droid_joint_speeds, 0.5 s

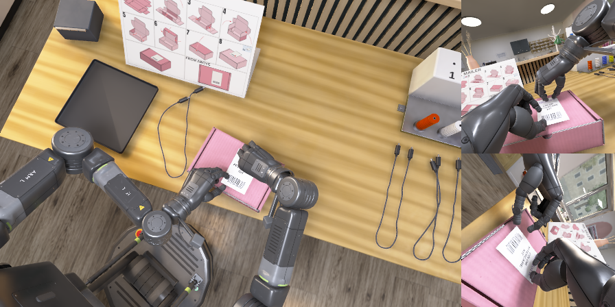R joints 57 17 -40 64 83 -76 -86, 582 -51 950, 33 22 -92, -27 95 13, 12, tips 15 34 124, 21 60 125, 4 61 125, -13 61 122, -28 64 109. L joints 57 18 -85 112 -11 -93 110, 481 -32 967, 54 -27 -80, -83 -33 -45, 8, tips 15 -31 124, 15 -63 125, 6 -44 75, -10 -40 66, -21 -39 60. Torso joints 343. Base. Camera 411 -133 1823, 16 16 -97, 67 -75 -1

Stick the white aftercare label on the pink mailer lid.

[0.00, 0.00, 0.00, 0.00, 0.00, 0.00, 0.00, 0.76, 0.000, 0.000, 0.000, 0.000, 0.000, 0.000, 0.000, 0.000, 0.000, 0.000, 0.000, 0.000, 0.000, 0.000, 0.000, -0.05, 0.48, 0.01, 0.15, 0.00, 0.33, 0.07, 0.92, 0.000, 0.000, 0.000, 0.000, 0.000, 0.000, 0.000, 0.000, 0.000, 0.000, 0.000, 0.000, 0.000, 0.000, 0.000, 0.001, 0.000, 0.000, 0.000]
